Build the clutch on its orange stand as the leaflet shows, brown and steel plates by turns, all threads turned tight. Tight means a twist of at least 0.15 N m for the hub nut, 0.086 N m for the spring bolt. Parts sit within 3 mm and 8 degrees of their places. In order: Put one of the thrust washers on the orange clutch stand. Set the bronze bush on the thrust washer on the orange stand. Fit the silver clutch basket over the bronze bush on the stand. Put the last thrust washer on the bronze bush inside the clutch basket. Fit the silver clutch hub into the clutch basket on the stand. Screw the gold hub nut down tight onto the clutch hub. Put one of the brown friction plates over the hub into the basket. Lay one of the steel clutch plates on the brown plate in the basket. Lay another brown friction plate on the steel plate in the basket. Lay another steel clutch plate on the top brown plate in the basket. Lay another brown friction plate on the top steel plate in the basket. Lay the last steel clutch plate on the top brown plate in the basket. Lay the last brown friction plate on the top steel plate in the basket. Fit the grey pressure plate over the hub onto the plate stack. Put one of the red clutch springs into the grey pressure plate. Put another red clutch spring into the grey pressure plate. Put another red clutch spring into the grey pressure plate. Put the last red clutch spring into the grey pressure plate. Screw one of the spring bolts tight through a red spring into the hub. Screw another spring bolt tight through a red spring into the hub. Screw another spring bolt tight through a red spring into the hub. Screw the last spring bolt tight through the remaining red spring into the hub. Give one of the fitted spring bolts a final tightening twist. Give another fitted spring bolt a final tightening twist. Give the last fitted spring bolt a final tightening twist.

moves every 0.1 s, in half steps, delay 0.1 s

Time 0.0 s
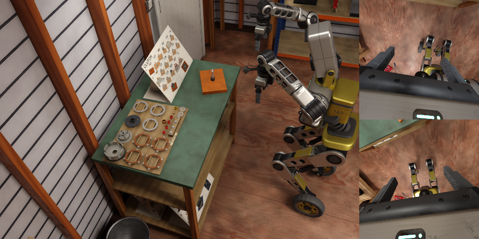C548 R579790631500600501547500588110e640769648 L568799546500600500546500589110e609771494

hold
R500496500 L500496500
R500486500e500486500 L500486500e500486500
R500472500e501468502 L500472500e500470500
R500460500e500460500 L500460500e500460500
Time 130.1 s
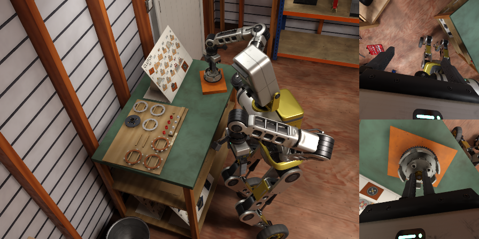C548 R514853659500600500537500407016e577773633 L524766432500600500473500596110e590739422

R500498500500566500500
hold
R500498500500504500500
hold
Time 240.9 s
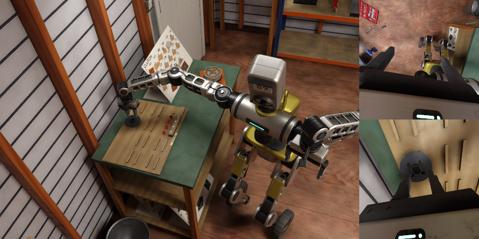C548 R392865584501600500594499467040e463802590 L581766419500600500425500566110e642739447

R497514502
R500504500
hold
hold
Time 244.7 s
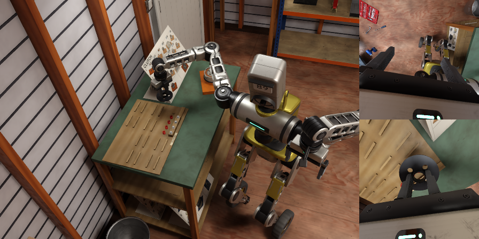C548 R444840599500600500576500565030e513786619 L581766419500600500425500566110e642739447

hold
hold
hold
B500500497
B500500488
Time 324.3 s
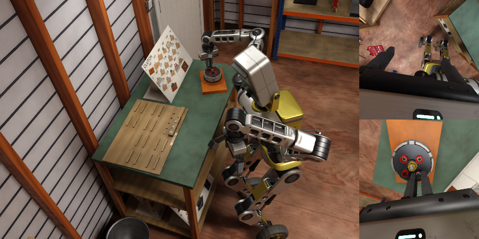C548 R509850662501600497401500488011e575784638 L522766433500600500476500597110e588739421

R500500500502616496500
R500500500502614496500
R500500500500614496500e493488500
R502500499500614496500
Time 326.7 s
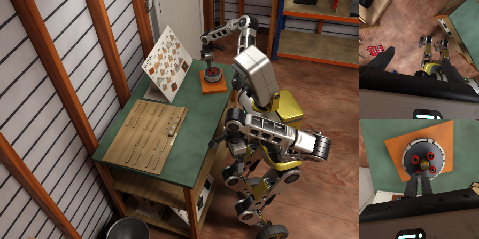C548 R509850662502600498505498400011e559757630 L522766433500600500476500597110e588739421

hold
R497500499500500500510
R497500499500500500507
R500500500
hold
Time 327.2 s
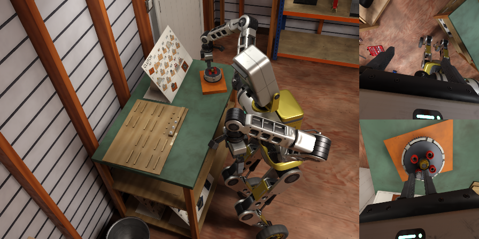C548 R509850662502600498505498400018e559757630 L522766433500600500476500597110e588739421

R501500502498472501500
R500500500499426503500
R500500500499396503500
R502500499499388503500
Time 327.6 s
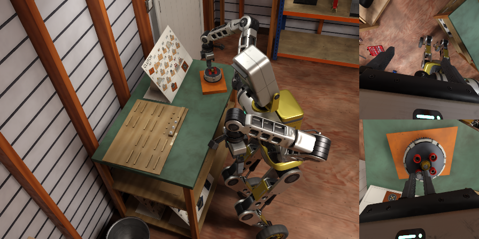C548 R509850662501600498540498409018e563761632 L522766433500600500476500597110e588739421

R500500500498386504500
R500502500497384502500
R500502500498386501500
R500500500499386503500
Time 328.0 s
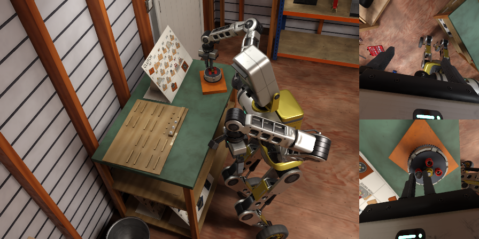C548 R509850662501600498596498472018e568767634 L522766433500600500476500597110e588739421

R500500500499386503500
R500500500499386503500
R500500500498386504500
R500500500497386502500
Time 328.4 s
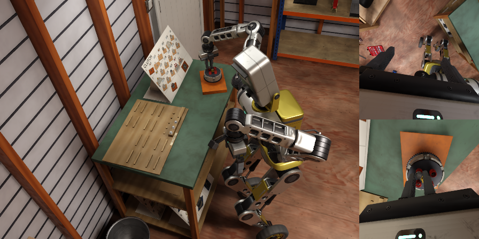C548 R509850662501600498583500555018e571773636 L522766433500600500476500597110e588739421

R500500500498386501500
R500500500499384503500
R499500498498384504500
R500500500499386503500
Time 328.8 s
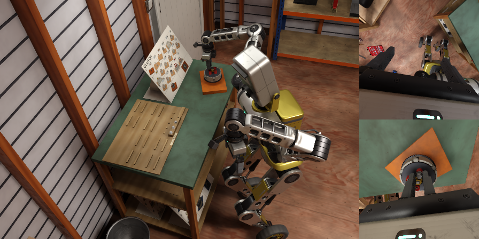C548 R509850662501600498511502599018e573777637 L522766433500600500476500597110e588739421

R500500500499386503500
R500500500499386503500
R500500500498386504500
R500502500498386504500
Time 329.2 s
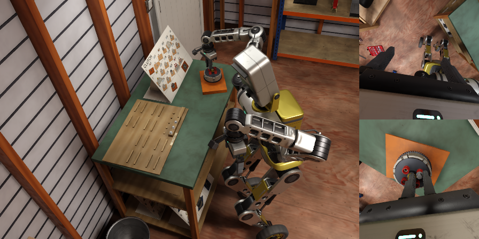C548 R509850662501600498431502572018e574781638 L522766433500600500476500597110e588739421

R500500500499386503500
R500500500499386503500
R500500500499386503500
R500500500498386504500
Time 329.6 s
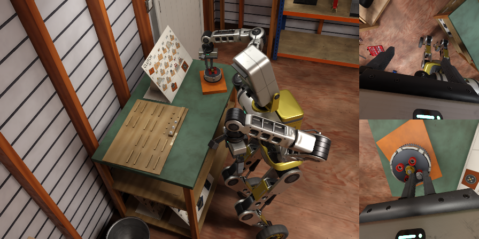C548 R509850662501600498400501494018e575784638 L522766433500600500476500597110e588739421

R499500498498410501500
R500500500500456500500
R500500500
hold
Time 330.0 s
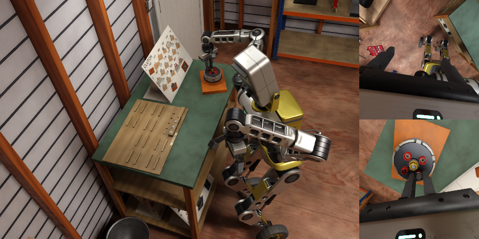C548 R509850662501600498417500445018e575785638 L522766433500600500476500597110e588739421

hold
R500500500500502500489
hold
hold
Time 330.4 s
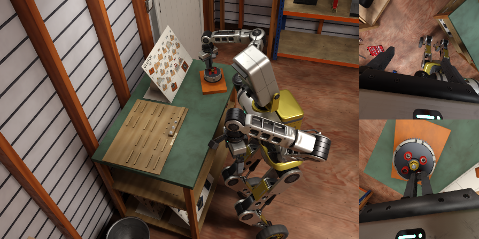C548 R509850662501600498416500446011e575785638 L522766433500600500476500597110e588739421

hold
R500500500500526500496
R500500500502572499500e500500500
R500500500501604497500
R500500500501612497500
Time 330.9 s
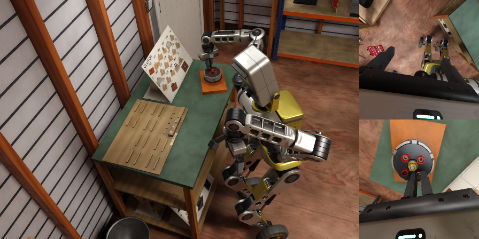C548 R509850662501600498402500479011e575785638 L522766433500600500476500597110e588739421

R500500500502614496500
R500500500501614495500
R500500500501614495500
R502500499502616496500
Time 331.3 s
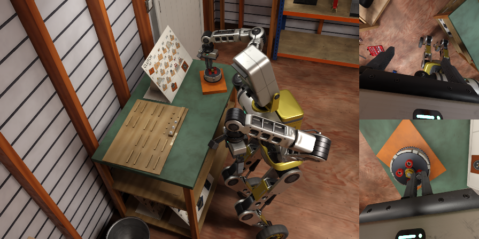C548 R509850662501600498420502561011e574781638 L522766433500600500476500597110e588739421

R502500499501616497500
R502500499501614497500e496488498
R502500499500614496500
R502500499500614496500
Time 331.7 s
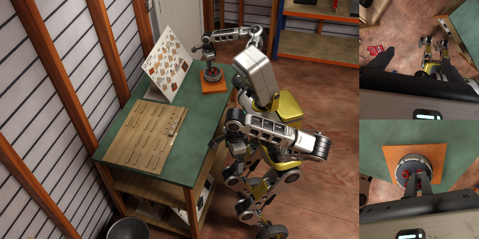C548 R509850662500600498495502600011e573777637 L522766433500600500476500597110e588739421

R502500499500614496500
R503500498501616497500
R503500498501616497500
R501500497500614496500
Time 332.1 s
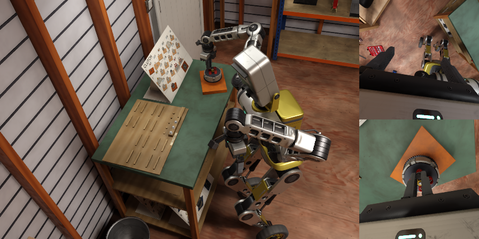C548 R509850663500600498574501567011e571772636 L522766433500600500476500597110e588739421

R501500497500614496500
R501500497502614496500
R501500497502614496500
R501500497501614497500
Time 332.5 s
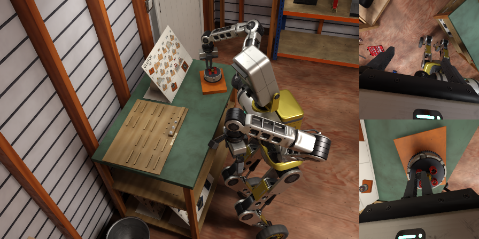C548 R509850663501600499599499487011e567766634 L522766433500600500476500597110e588739421

R501500497501616497500
R499500498501616497500
R499500498501614497500
R499500498501614497500
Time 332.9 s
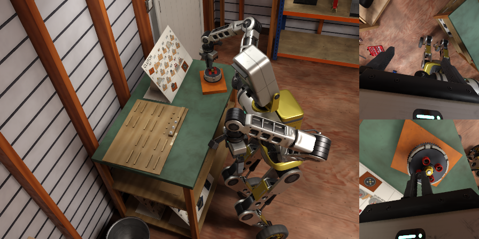C548 R509850662501600498553498415011e563760632 L522766433500600500476500597110e588739421

R499500498501588497500
R497500499500542500500
R497500499500510500500
hold
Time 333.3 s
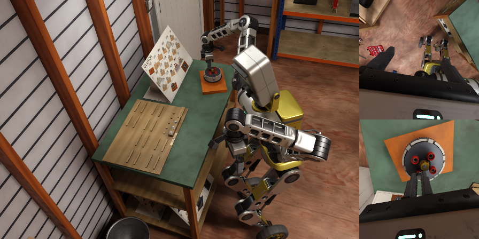C548 R509851662501600498505498400011e560757630 L522766433500600500476500597110e588739421

hold
R497500499500498500510
R497500499500498500507
hold
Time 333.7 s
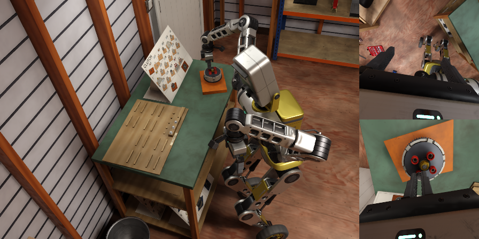C548 R509850662502600498505498400021e559757630 L522766433500600500476500597110e588739421

hold
R503498501498474501500
R503500501499428503500
R501500502499396503500
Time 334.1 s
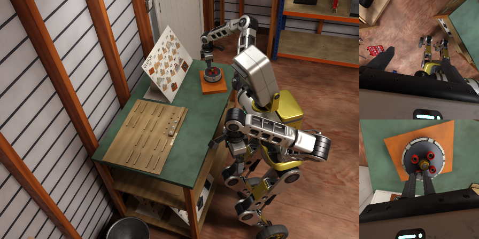C548 R509850662501600498521497402018e562759631 L522766433500600500476500597110e588739421

R500500500498386501500
R499500498499386503500
R499502498498386504500
R500500500497386502500
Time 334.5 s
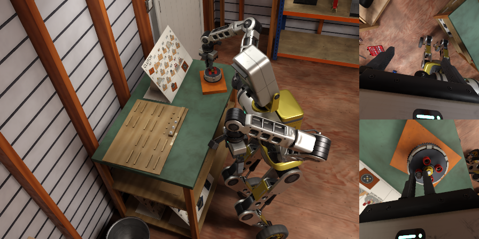C548 R509850662501600498588498452018e567766634 L522766433500600500476500597110e588739421

R501500502498386501500
R500500500499386503500
R499502498499386503500
R500502500499386503500
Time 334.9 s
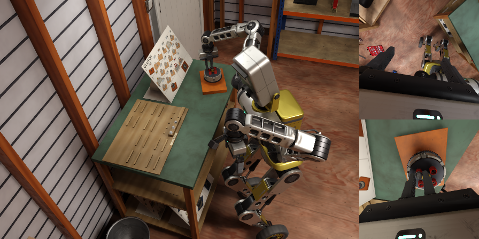C548 R509850662501600498593500536018e571771636 L522766433500600500476500597110e588739421

R500500500497384502500
R500500500497384502500
R500500500499386503500
R500500500499386503500
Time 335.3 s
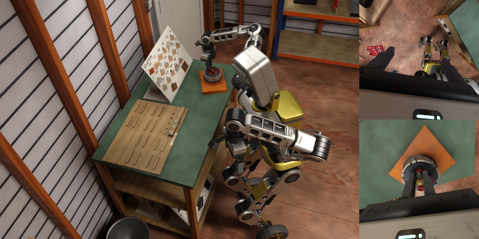C548 R509850662501600498532502595018e573776637 L522766433500600500476500597110e588739421

R500500500499386503500
R500500500498386504500
R500500500498386504500
R500500500499386503500
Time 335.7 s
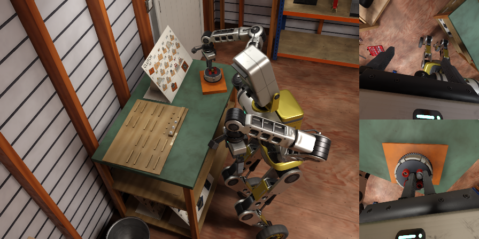C548 R509850662501600497448502586018e574780638 L522766433500600500476500597110e588739421

R500500500499386503500
R500500500499386503500
R500500500499386503500
R500500500499384503500
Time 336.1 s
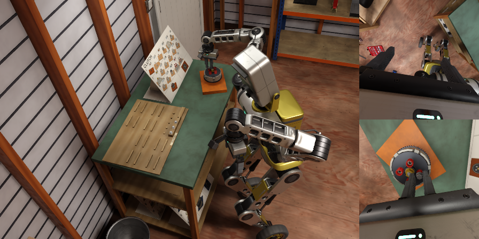C548 R509850662501600498401501516018e575783638 L522766433500600500476500597110e588739421

R500500500498384504500e504518502
R500500500498412501500
R500500500500458500500
hold
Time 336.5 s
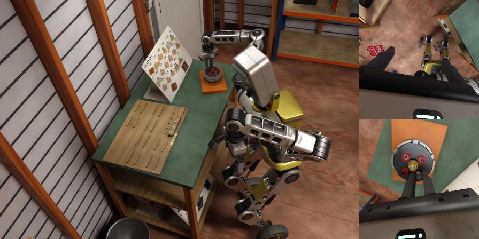C548 R509850662501600498415500447018e575786639 L522766433500600500476500597110e588739421

hold
R500500500500502500489
hold
R500500500500500500500
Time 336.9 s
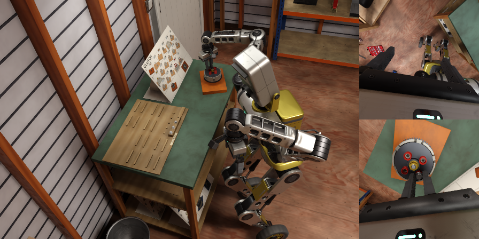C548 R509850662501600498416500446011e575786639 L522766433500600500476500597110e588739421

hold
R500500500500508500500
R500500500500548500496
R500500500501592497500
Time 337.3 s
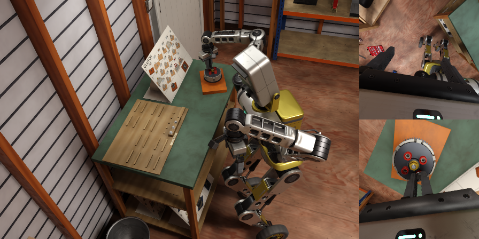C548 R509850662501600498412500452011e575785638 L522766433500600500476500597110e588739421

R500500500502610496500e497492499
R500500500502608496500
R500500500501582497500
R500500500501554497500
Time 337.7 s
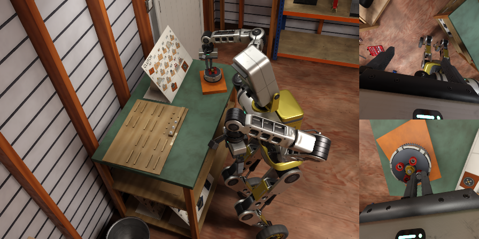C548 R509850662501600498404501527011e575783638 L522766433500600500476500597110e588739421

R502500499501540497500
R502500499499538498500
R502500499500538500500
R502500499501544497500
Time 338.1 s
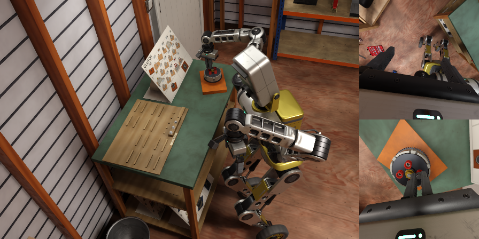C548 R509850662501600498417502556011e575782638 L522766433500600500476500597110e588739421

R502500499501570497500
R502500499501592497500
R502500499501578497500
R502500499501554497500
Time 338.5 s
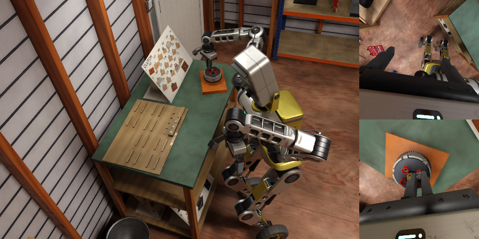C548 R509850662500600498459502591011e574779637 L522766433500600500476500597110e588739421

R500500500500496500500
hold
hold
hold
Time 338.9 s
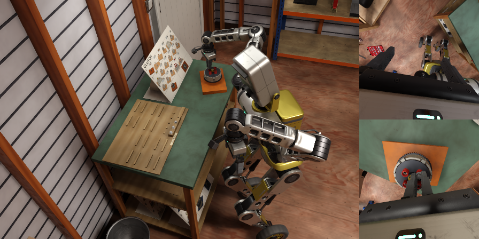C548 R509850662500600498462502593011e574779637 L522766433500600500476500597110e588739421

hold
R500500500500536500500
R500498500500572500500
R500498500500586500500
R500498500500580500500
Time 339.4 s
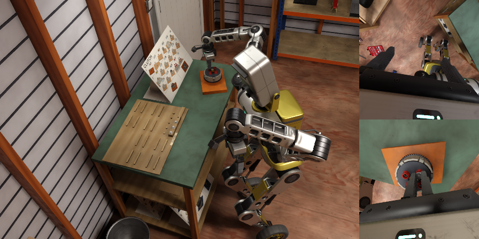C548 R509850662499600498497502600011e573777637 L522766433500600500476500597110e588739421

R500498500500550500500
R500498500500518500500
hold
hold
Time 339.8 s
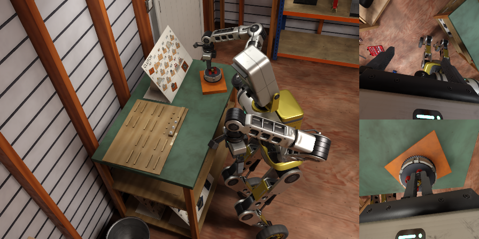C548 R509850663499600498527502596011e573775636 L522766433500600500476500597110e588739421

R500498500500536500500
R500496500500572500500
R500496500500586500500
R500496500500580500500
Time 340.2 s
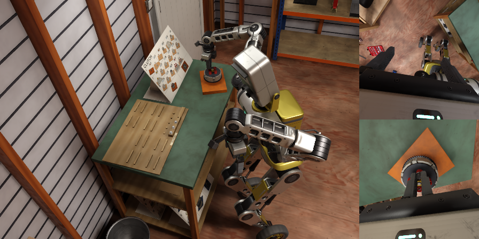C548 R509851663498600499559502581011e572773635 L522766433500600500476500597110e588739421

R500496500500550500500
hold
hold
R500496500500500500500
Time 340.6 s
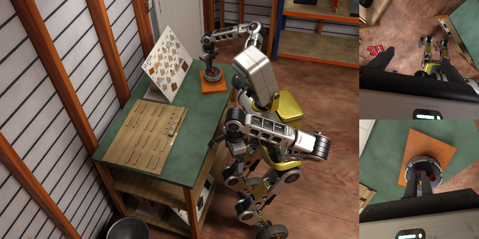C548 R509851663498600499581502559011e572771635 L522766433500600500476500597110e588739421

R500496500500508500500
R500496500500550500500
R500496500500594500500
R500496500500612500500e489478493
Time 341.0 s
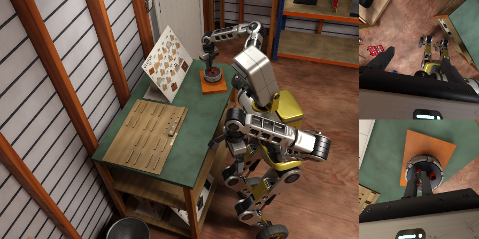C548 R509851663498600500593502536011e571769634 L522766433500600500476500597110e588739421

R500496500500614500500
R500496500500616500500
R498496501500616500500
R498496501502616499500
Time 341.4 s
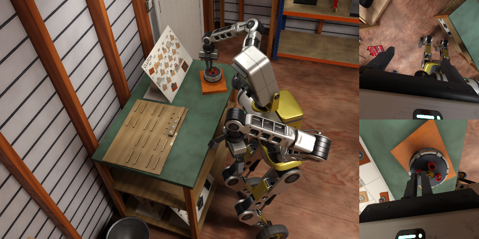C548 R509851663499600501588502452011e567763632 L522766433500600500476500597110e588739421

R498496501502618499500
R498496501500618500500
R498496501501608502500
R499496503503566501500
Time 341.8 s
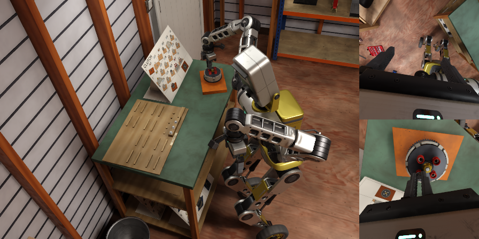C548 R509851662501600501518501402011e560756630 L522766433500600500476500597110e588739421

R499496503502524499500
hold
R498496504501500502500
hold
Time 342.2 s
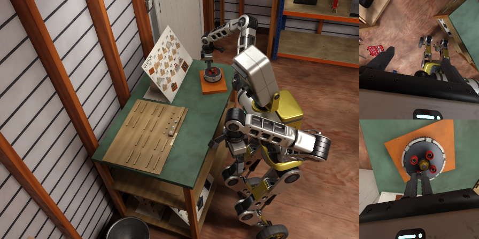C548 R509851662501600501498501400011e559756629 L522766433500600500476500597110e588739421

R500500500500500500500
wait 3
R500500500500500500510
R500500500500500500507
R500500500500496500500
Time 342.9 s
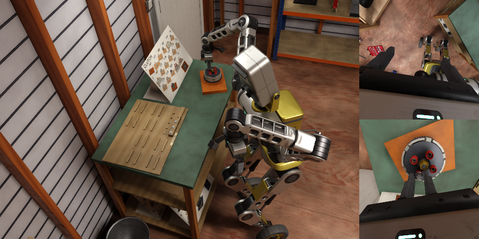C548 R509851662501600501498501400018e559756629 L522766433500600500476500597110e588739421

R500498500501458502500
R498496501501414502500
R499498503500392500500
R500500500499386498500
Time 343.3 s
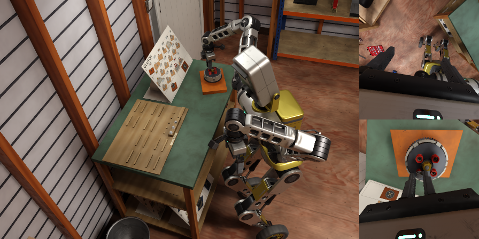C548 R509850663499600502550502413018e564760631 L522766433500600500476500597110e588739421

R500500500500384500500
R500500500500386500500
R499500498500386500500
R500502500500386500500
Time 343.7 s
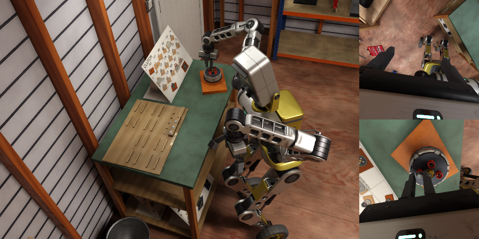C548 R509850663498600501598502483018e569766634 L522766433500600500476500597110e588739421

R502502499500386500500
R500500500500386500500
R499500498500386500500
R500500500499386498500
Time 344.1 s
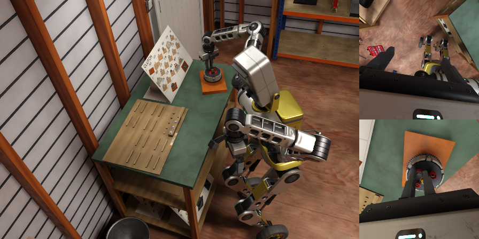C548 R509850662498600500577502564018e573773635 L522766433500600500476500597110e588739421

R502500499499384498500
R500500500498384501500
R499500498498386501500
R500500500500386500500
